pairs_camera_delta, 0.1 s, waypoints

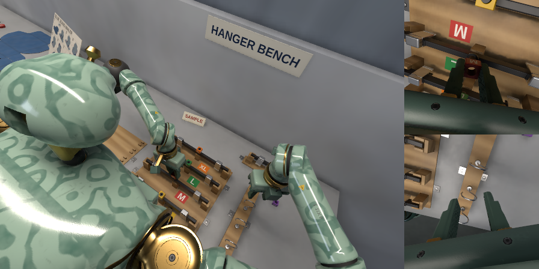R 177 193 580, -13 63 76, 99 12 8, 36. L -106 152 708, 8 74 67, -84 -31 44, 21. Base. Camera 751, 14 -63 -76

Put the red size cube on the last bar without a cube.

R: position x=+0 y=+0 z=+0 rotation rx=-0.4 ry=-0.3 rz=-0.5 | L: position x=+1 y=+4 z=+2 rotation rx=-2.0 ry=+2.5 rz=-2.4 grip=-21 | base forward=+0 left=+0 turn_left=+0.0
